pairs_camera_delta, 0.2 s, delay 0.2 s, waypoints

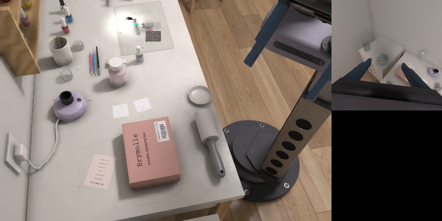R 199 -60 535, -52 84 17, -71 -53 46, 112. Camera 1593, 0 -57 -83

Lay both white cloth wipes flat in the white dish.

position x=-50 y=-5 z=+64 rotation rx=+3.9 ry=+4.9 rz=+4.4 grip=-16
